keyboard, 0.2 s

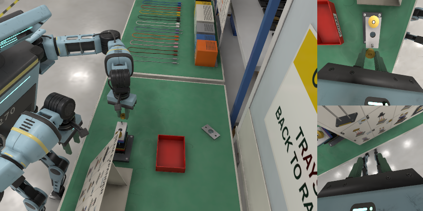R -284 801 579, 0 100 0, -34 0 -94, 44. L -121 851 783, -1 100 0, -96 -1 29, 25. Base. Camera 1041, 3 71 71, 100 -4 0

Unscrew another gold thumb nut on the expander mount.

R> d25 f8 w32 L> d26 r5 w30 e9 x4
